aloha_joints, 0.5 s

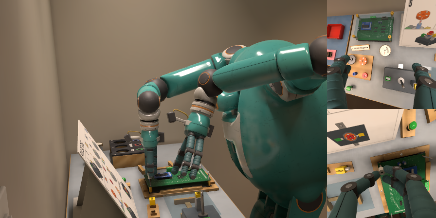R joints 82 23 -68 92 -107 98 2, 414 20 83, 3 -8 -100, -16 -98 8, 4, tips 0 -11 145, 12 12 146, -12 9 146. L joints -2 108 9 133 -108 69 -37, 382 422 201, 43 23 -87, 6 -97 -23, 126, tips 0 75 145, 12 -74 147, -12 -74 147. Torso joints 480. Base. Camera 605 1688 600, -14 -97 -18, -99 16 -7
[-0.037, 1.883, 0.155, 2.321, -1.891, 1.212, -0.639, 1.00, 0.000, 0.075, 0.145, 0.012, -0.074, 0.147, -0.012, -0.074, 0.147, 1.425, 0.400, -1.182, 1.613, -1.872, 1.709, 0.041, 0.03, 0.000, -0.011, 0.145, 0.012, 0.012, 0.146, -0.012, 0.009, 0.146, 0.480, 0.000, 0.000, 0.000]

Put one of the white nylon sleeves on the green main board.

[-0.037, 1.884, 0.155, 2.320, -1.890, 1.211, -0.639, 1.00, 0.000, 0.075, 0.145, 0.012, -0.074, 0.147, -0.012, -0.074, 0.147, 1.419, 0.398, -1.187, 1.609, -1.879, 1.701, 0.039, 0.01, 0.000, -0.010, 0.144, 0.012, 0.009, 0.145, -0.012, 0.009, 0.146, 0.480, 0.000, 0.000, 0.000]
